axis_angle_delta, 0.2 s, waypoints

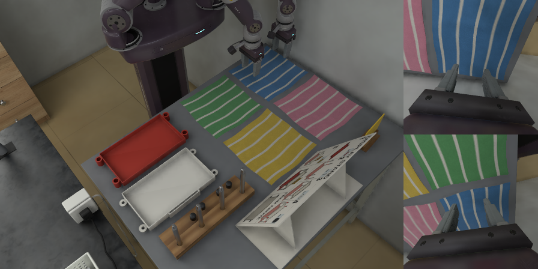R 269 228 105, 0 0 -100, -100 -6 0, 59. L 252 402 98, 0 0 -100, -100 -7 0, 56. Base. Camera 1123 -462 1122, -54 27 -80, 54 84 -8

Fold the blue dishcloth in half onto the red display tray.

right position: -0.3 1.4 -0.7; rotation: 0.22 -0.09 0.97 2.6; gripper: 5.6
left position: -0.5 0.5 -0.8; rotation: 0.12 0.09 0.99 2.2
